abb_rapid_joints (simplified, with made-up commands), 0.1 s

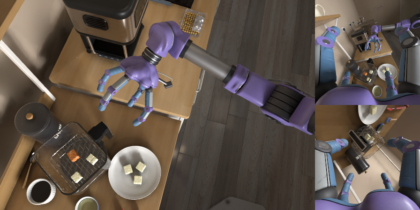R joints 38 32 57 -132 101 76, 751 -396 170, 42 71 -56, 33 46 83, 152, tips 0 -86 179, 87 0 178, 0 86 179, -86 0 179. L joints 53 0 60 120 -113 86, 736 -11 409, 0 -99 -13, -90 -6 42, 195, tips 0 110 179, 110 0 179, 0 -110 179, -110 0 179. Camera 577 -121 965, 5 -35 -93, -98 -21 2
T_ROB_R: MoveAbsJ [38.2,32.0,56.8,-132.4,100.9,76.5], v10, fine, tool0;
T_ROB_R: g_MoveTo 151.9;
T_ROB_R: Set_thumb [0.0,-85.7,178.6];
T_ROB_R: Set_index [86.7,0.0,178.3];
T_ROB_R: Set_middle [0.2,85.7,179.0];
T_ROB_R: Set_ring [-86.0,-0.2,178.6];
T_ROB_L: MoveAbsJ [52.8,-0.5,60.5,119.8,-113.5,85.8], v10, fine, tool0;
T_ROB_L: g_MoveTo 195.4;
T_ROB_L: Set_thumb [0.0,109.8,178.8];
T_ROB_L: Set_index [109.9,0.1,178.8];
T_ROB_L: Set_middle [0.0,-109.9,178.8];
T_ROB_L: Set_ring [-109.9,0.0,178.8];

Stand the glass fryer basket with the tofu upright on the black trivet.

T_ROB_R: MoveAbsJ [38.3,31.9,56.5,-132.3,100.9,76.2], v20, fine, tool0;
T_ROB_R: g_MoveTo 151.7;
T_ROB_R: Set_thumb [0.0,-85.5,178.7];
T_ROB_R: Set_index [86.7,0.2,178.6];
T_ROB_R: Set_middle [0.2,85.4,179.1];
T_ROB_R: Set_ring [-85.7,-0.2,178.6];
